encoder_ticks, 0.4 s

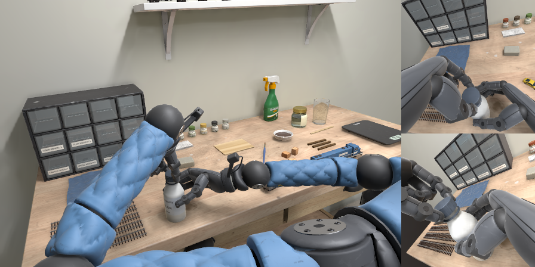R joints 81 -19 -83 62 -146 22 -68, 500 382 68, -25 91 -34, 96 27 0, 46, tips 16 12 123, 26 74 125, 6 75 125, -15 74 121. L joints 73 82 -38 126 72 -88 81, 497 387 137, 15 -30 -94, -82 -57 6, 15, tips 13 -22 123, 25 -64 125, 6 -44 65, -13 -41 57. Torso joints 248. Camera -109 451 498, 89 -22 -39, -26 -96 -5
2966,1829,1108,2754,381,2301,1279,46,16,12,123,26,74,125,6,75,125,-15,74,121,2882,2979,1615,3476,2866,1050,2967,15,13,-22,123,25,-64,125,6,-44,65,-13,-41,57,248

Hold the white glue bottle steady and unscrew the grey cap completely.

2962,1828,1105,2749,379,2301,1278,31,18,50,114,25,53,119,6,62,121,-15,69,120,2957,2865,1560,3516,2746,789,3276,0,24,-61,108,22,-25,104,6,-45,64,-13,-41,57,248
